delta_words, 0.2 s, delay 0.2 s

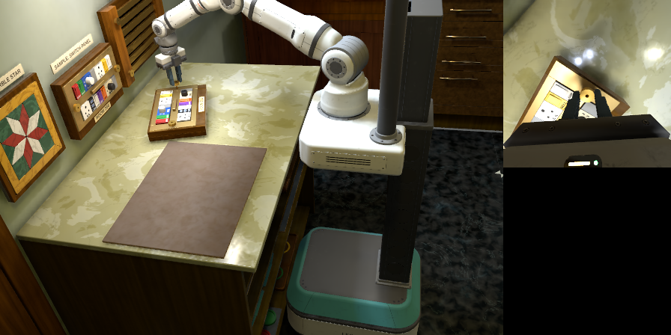R -381 856 1734, 0 100 1, 72 -1 69, 26. Base. Camera 940, -6 60 80, 100 9 0

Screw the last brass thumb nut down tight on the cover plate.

R left 1 down 8 close 25 B500500500
